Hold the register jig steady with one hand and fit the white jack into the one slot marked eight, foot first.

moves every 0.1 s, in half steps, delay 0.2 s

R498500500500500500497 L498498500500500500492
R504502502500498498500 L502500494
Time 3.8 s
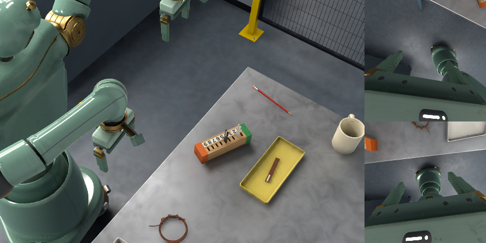C553 R464755421501600500450500413109e407710377 L499750533500600500451500413109e447701583

R510506506502494496497 L511504486498504500492
R523518513504486490500 L523510471496508498500
R537530522507480484497 L538514452496512496492
R551540528509474476500 L551520434494514496500
R559546533511468472497 L560524423492518496492
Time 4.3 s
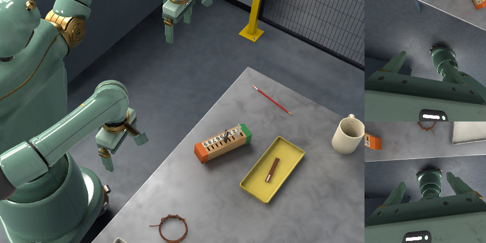C553 R468759424507600503459505409101e409713377 L504752527501600498447499415086e452700579

R562548537509464470500 L564528419492520494500
R564550539507464468497 L566528417492520492492
R564550537508466466500 L566530415490520492500e561518441
R562550537506466464497 L566532415490520492492e565536445
R564550537504466464500 L566534417490520492500e565546445
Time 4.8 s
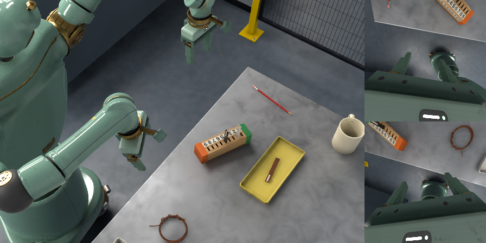C553 R486773434531593517494520402092e415726376 L522760504505599491432496427062e468701563

R564550537502468464497 L564534417492520492492e563554443
R562550537500470462500 L564536417492520490500e559558441
R560550537498470460497 L564540419492520490492e553558434
R560552535496470460500 L562546421490520490500
R561554533496472460497 L560550423492520490492
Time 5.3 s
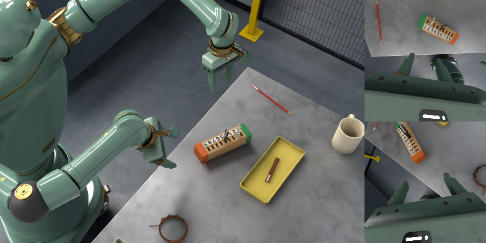C553 R503786443553580528528515405086e420741378 L539770483508598484419497441046e484715547

R553548528496476464500 L551550434492516492500
R541540524495482470497 L538548448494514492492
R527528517495488478500e504526510 L524538467496510492500
R516518511497492484500e504510506 L511528482496508494500
R508508504498496490500e502502502 L504514492
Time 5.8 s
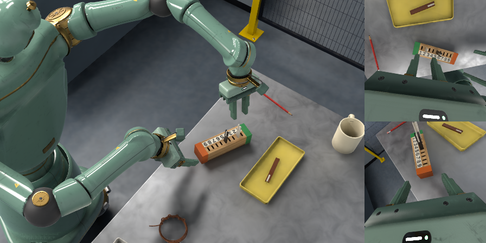C553 R514797450566566536546501411080e423754383 L549782469512597478413499451030e490725531

R502504502500498496500
hold
hold
hold
hold
hold
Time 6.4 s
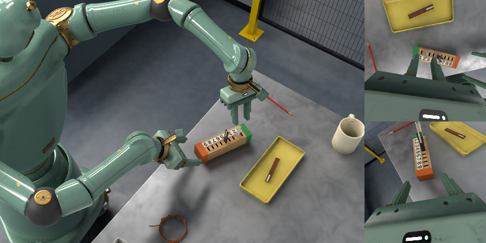C553 R515798450567564537548500412080e423755383 L550783469512597477412500452030e491726531

L498498502
R498496500
hold
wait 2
R506508508500500500497e506494510 L494508500
R513520515500500500494e513492523 L490522498
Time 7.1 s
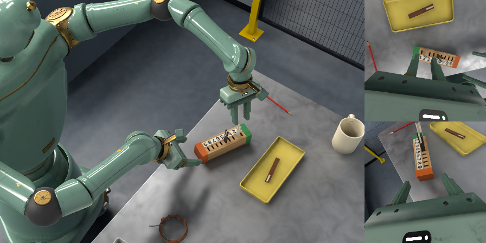C553 R515798450567564537548500412079e423754383 L550783469512597477412500452030e491726531

R527532519 L494542494
R535536520498502500496 L500554490
R535536520 L505554488
R529526517500502500496 L504542490
R518518511 L502526494500502498500
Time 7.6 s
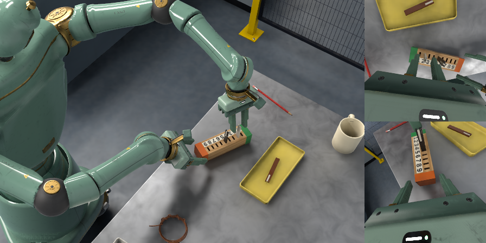C553 R522806455567565536547500412066e428756392 L550795467512597477412500452030e492730530

R510510504e507500516 L502514496
hold
hold
R500498500 L498498500
R500498500500500500477
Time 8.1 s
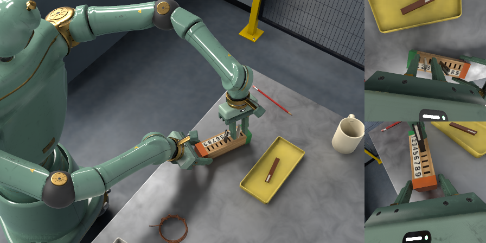C553 R524808456568564536547500412066e429757396 L550798466512597477412500453030e492733529

hold
hold
hold
hold
hold
R498498502500500500490
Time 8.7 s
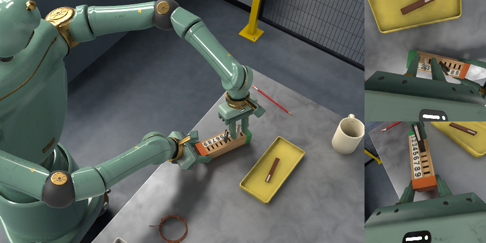C553 R525808456568565536547500412050e429757396 L550798466513597477412500453030e492732529

hold
hold
L498498500500500500483
L498498500502500502470
hold
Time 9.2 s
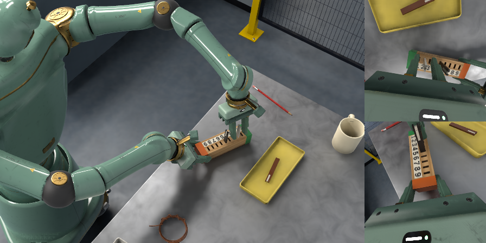C553 R525808456568565535547500412050e429757396 L550798466513597477412500453029e492732529

L498498500500500500500
L498492500
L500482500
L500466500e498494504
L498454500e498492506
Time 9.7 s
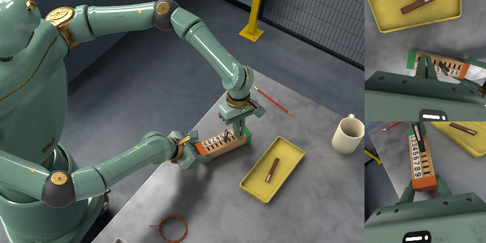C553 R525808456568565535547500412050e429757396 L550797466512597477412500453003e492732528

L498446500e496486504
L498442502e498484500
L494454504
L486472509
L465484510
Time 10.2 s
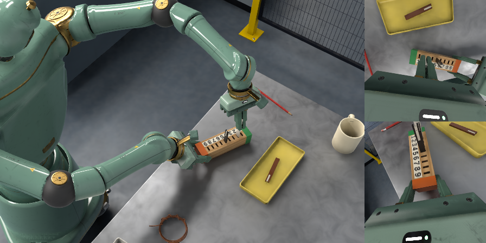C553 R525808456568565535547500412050e429757396 L550784466512597478412500453003e492729529

L448486508
L438492495
L439496481
L443500467
L452502458
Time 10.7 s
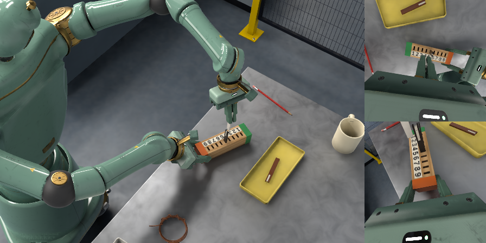C553 R525808456568565535547500412050e429757396 L539782466513597477412501453003e489723537

L466506456
L480510459
L491512472
L499510486
L500504496
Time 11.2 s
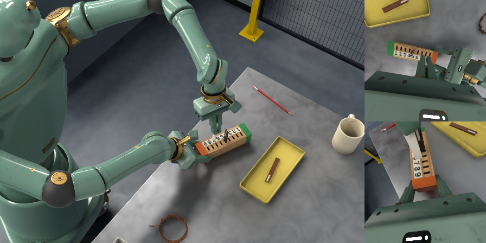C553 R525808456568565535547500412050e429757396 L530784456512597478412500453003e489722531

hold
hold
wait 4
L498502502
L498506502
L498510502498498500500
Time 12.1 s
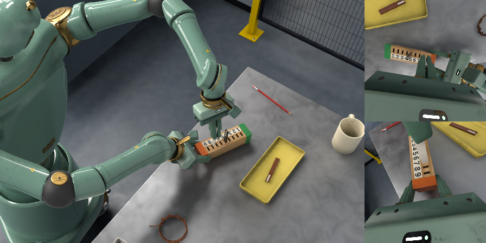C553 R525808456568565536547500412050e429757396 L530785455512597478412500453003e490722531

L498510504
L498510504
L498510502
L498510500
L498510500e504512498
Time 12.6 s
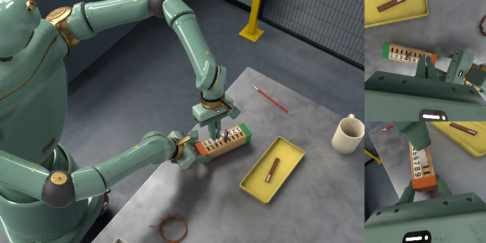C553 R525808456568565536547500412050e429757396 L530788456512597477412500452003e490723532

L498510500
L498512500
L498510500
L498510500
L498510500
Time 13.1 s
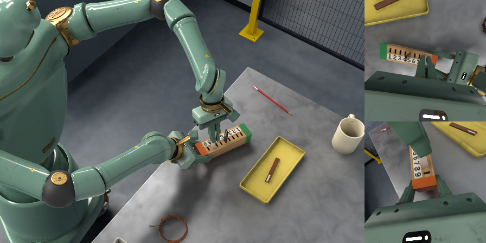C553 R525808456568565536547500412050e429757396 L530791456512597477412500452003e491725532

L498510500
L498510500
L498512500
L498512500500500502500
L498510500
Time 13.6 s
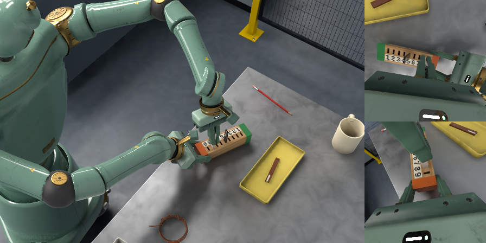C553 R525808456568565536547500412050e429757396 L530794456512597477412500452003e491727531

L498510500
L498510500
L498510502
L498512502
L498512502
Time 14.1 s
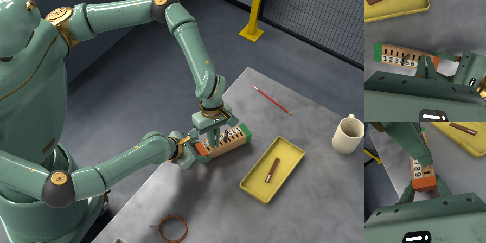C553 R525808456568565535547500412050e429757396 L530797456512597477412499452003e491728531

L498508500
hold
hold
hold
L498500500
L500504500
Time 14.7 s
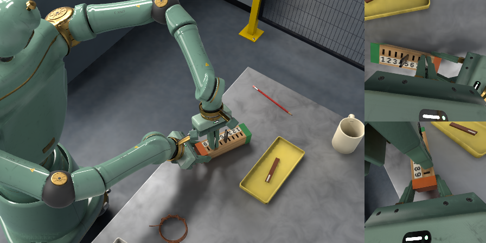C553 R524808456568565536547500412050e429757396 L530799456512597477412499452003e492729531

L500506500
L498506502
L498506502
L500498500
hold
hold
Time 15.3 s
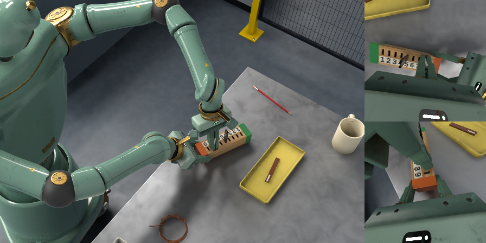C553 R525808456568565535547500412050e429757396 L530799456511597477412499452003e492729531

hold
hold
hold
L498498500500500500527
hold
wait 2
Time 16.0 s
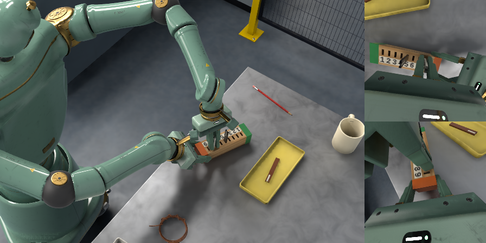C553 R525808456568565535547500412050e429757396 L530799455511597477412499452030e492729531

hold
hold
R498498500500500500522
L498494502
R498500500500500500512 L498484502
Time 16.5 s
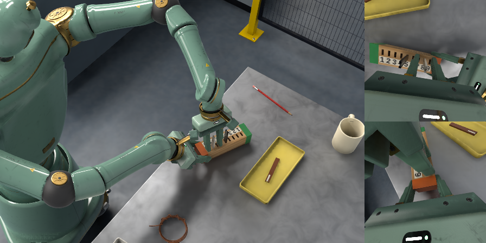C553 R525808456568565535547500412068e429757396 L530799455511597477412499452030e492729531

R496496498 L498466506
R490490496 L496448508
R478478491 L493432512
R469468485 L491420512
R461458480 L491416514
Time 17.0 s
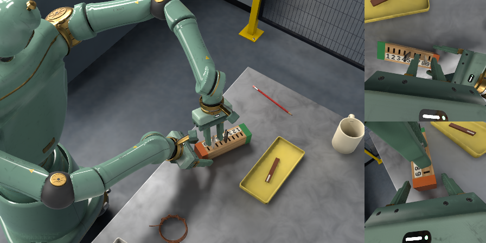C553 R523806455568565535547500411080e428756393 L529789457511597477412499452030e490724533

R457448478 L491416516500500500500
R455444476 L491432516e489478518
R455444478 L494454510e492484510
R463452482 L498476506e496492504
R474468489
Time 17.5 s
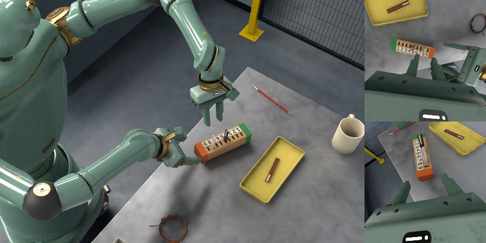C553 R511792449568564535546500411080e422747381 L527771461512597477412499452030e487716537

R486482493
hold
hold
hold
hold
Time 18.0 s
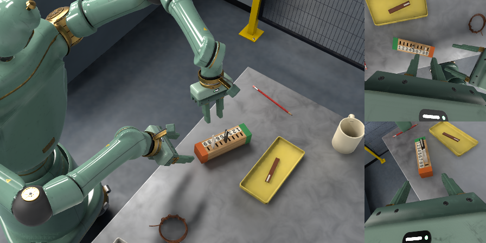C553 R509789447568564535546500411080e420743378 L528770461511597477412499452030e487716537

hold
hold
hold
hold
hold
